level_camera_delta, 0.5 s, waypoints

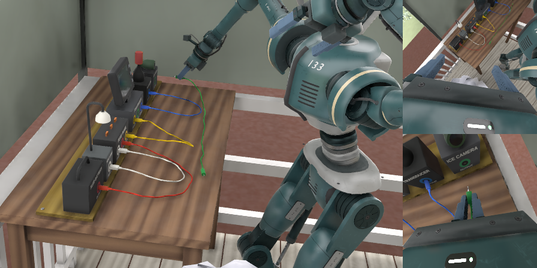R -24 839 2102, -55 82 16, 29 1 96, 11. L 221 346 1099, -54 67 51, 84 39 37, 110. Base. Camera 1747, 3 46 89, 100 -7 0

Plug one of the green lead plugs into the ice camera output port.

R449533525500482500489 L500500500
